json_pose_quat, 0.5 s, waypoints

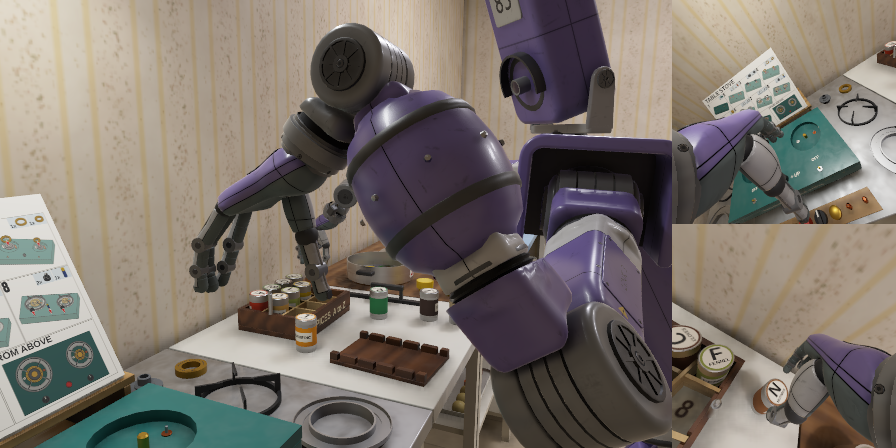R 697 -401 941, 0 0 -100, 99 -15 0, 37, tips 15 11 124, 15 82 125, 7 43 74, -10 40 66. L 370 443 1146, 0 0 -100, -100 0 0, 96, tips 15 12 123, 21 -106 124, 4 -106 125, -13 -107 122. Base. Camera 124 882 1292, 36 -92 -17, -93 -36 -1
{"right": {"position": [0.697, -0.401, 0.941], "rotation": [0.002, -0.759, -0.651, -0.001], "gripper": 0.037, "thumb": [0.015, 0.011, 0.124], "index": [0.015, 0.082, 0.125], "middle": [0.007, 0.043, 0.074], "ring": [-0.010, 0.040, 0.066]}, "left": {"position": [0.370, 0.443, 1.146], "rotation": [0.001, -0.707, 0.707, -0.001], "gripper": 0.096, "thumb": [0.015, 0.012, 0.123], "index": [0.021, -0.106, 0.124], "middle": [0.004, -0.106, 0.125], "ring": [-0.013, -0.107, 0.122]}, "base": [0.000, 0.000, 0.000]}

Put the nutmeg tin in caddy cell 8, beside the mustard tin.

{"right": {"position": [0.703, -0.407, 0.932], "rotation": [0.002, -0.773, -0.634, -0.001], "index": [0.015, 0.083, 0.125]}}
